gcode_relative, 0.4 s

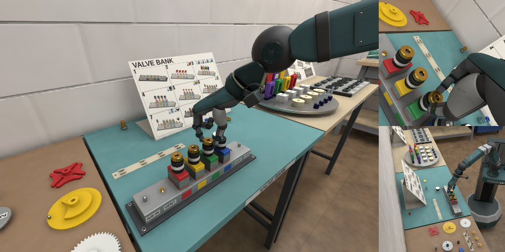R 540 -414 120, 0 0 -100, 74 -67 0, 11, tips 14 28 125, 15 63 126, 6 45 69. Base. Camera 659 -55 360, -17 -86 -47, -98 21 -2

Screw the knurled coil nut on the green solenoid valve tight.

G91 G1 X0.0 Y0.0 Z0.0 A0.0 B0.0 C0.0 S13.8
M100 (thumb) -10.2 -0.4 0.0
M100 (index) 10.9 0.9 0.0
